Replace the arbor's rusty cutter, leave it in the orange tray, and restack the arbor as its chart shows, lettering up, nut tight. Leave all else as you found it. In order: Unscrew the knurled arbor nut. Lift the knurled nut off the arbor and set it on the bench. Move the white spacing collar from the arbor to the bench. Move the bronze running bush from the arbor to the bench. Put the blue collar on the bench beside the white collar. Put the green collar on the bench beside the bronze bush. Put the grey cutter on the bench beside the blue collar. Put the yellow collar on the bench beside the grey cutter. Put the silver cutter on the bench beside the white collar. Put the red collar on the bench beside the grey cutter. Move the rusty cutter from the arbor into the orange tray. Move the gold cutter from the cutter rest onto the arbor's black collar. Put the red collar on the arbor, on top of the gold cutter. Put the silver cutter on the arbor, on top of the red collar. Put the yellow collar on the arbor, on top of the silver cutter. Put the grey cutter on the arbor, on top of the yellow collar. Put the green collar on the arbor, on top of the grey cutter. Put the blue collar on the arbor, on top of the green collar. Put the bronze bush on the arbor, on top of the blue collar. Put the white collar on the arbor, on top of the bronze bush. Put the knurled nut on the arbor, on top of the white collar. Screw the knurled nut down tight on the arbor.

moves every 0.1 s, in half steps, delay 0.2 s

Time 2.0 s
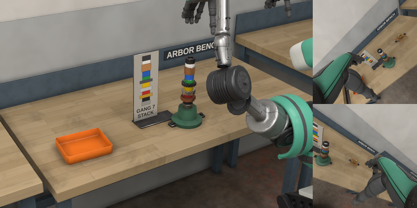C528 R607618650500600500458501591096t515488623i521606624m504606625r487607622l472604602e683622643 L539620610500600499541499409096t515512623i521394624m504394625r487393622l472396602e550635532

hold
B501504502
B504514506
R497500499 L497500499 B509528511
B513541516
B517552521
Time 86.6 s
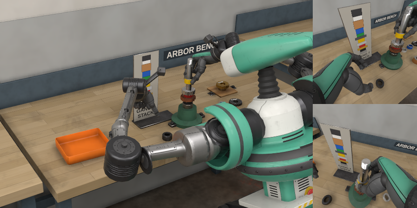C528 R535687663457587475450500587018t515524624i515568625m507544568r490540560l479540554e645678674 L501705625546587518537500407051t515486624i524421625m506421625r490460566l479461559e480679510

R501404497e479452496
R504406499m500500497e480450493
R506410500m500501498r500501499l500501499e484452491
R521428504500502500500
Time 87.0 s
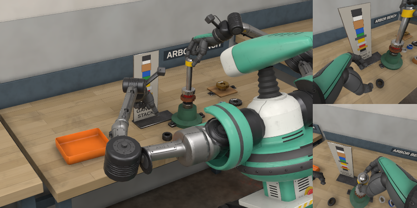C528 R535668662457587475450500587018t515524624i515568625m507544565r490541557l478541552e641669673 L501705625547587518537500407051t515486624i524421625m506421625r490460566l479461559e480679510

R543454511500504500500
R569486517500506500500r500501499
R588516521500508500500
R591544522500508500500
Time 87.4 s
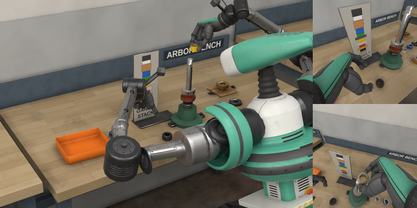C528 R543659664457587476452500588018t515524624i515568625m507545563r490542557l478542551e645665672 L501706625547587518537500407051t515486624i524421625m506421625r490460566l479461559e480679510

R584568520500508500500
R572584518500506500500
R565590517499506498500
R562592514499506498500
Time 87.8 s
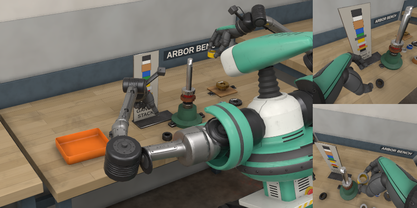C528 R560671669455586479457500590018t515524624i515568625m507545563r490542556l478542551e665674669 L501705625547587518537500407051t515486624i524421625m506421625r490460566l479461559e480679510

R562592514500506500500
R564592513500504500500
R564590515500504500500
R562590516499506498500
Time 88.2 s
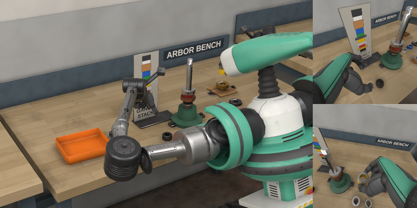C528 R572689672454586480461500592018t515524624i515568625m507545563r490542556l478542551e684681659 L501705625547587518537500407051t515486624i524421625m506421625r490460566l479461559e480679510

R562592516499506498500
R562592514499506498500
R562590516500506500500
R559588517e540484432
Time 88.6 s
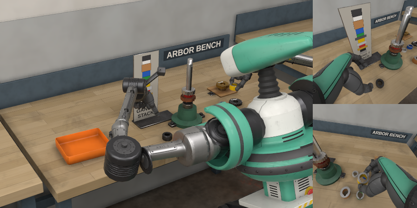C528 R585708675454587482464500593018t515524624i515568625m507545563r490542556l478542551e699679643 L501705625547587518537500407051t515486624i524421625m506421625r490460566l479461559e480679510

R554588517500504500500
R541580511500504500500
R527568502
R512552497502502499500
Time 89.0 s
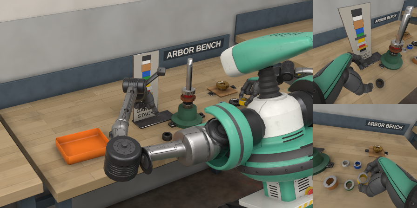C528 R595726678453586483467500594018t515524624i515568625m507545563r490542556l478542551e706676632 L501705625546587518537500407051t515486624i524421625m506421625r490460566l479461559e480679510

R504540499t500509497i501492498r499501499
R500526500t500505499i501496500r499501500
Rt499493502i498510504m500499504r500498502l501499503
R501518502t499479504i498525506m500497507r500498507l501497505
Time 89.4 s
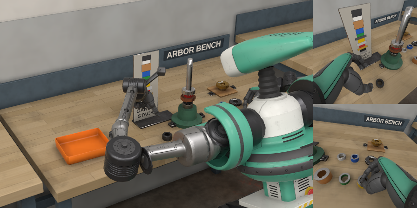C528 R597733678452586485468499595000t516540620i518549619m507545563r490543556l478542551e706675631 L501705625546587519537500407051t515486624i524421625m506421625r490460566l479461559e480679510

Rt498474504i497530506m500499506r500498505l500498504
Rt498473504i497535506r500499504l500499503
Rt497467504i496541505m500500502r500500502l500500502
Rt497461504i495548505m499500505r500500502
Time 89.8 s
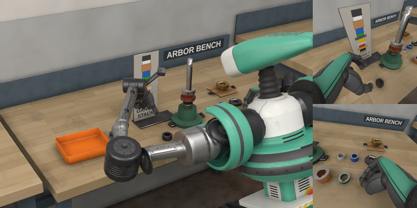C528 R597733678452586485467499595000t517540620i518550619m507543570r490540562l478539556e706675631 L501705625546587518537500407051t515486624i524421625m506421625r490460566l479461559e480679510

Rt496456504i495553504r500500502l501500502
Rt496451503i495558502m500500502r500500502
Rt497448502i494560500m500501501r500500502l500500502
Rt494445501r500500502
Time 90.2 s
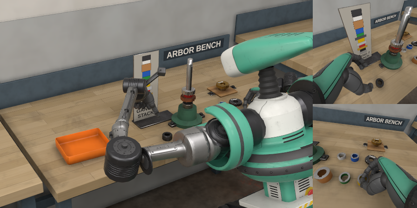C528 R597733678452586485467499594000t519540619i518553621m506543574r490540564l479539558e706675631 L501705625546587519537500407051t515486624i524421625m506421625r490460566l479461559e480679510

Rt495444501l500500501
Rt494444501
Rt493443500
Rt494442499i494559498
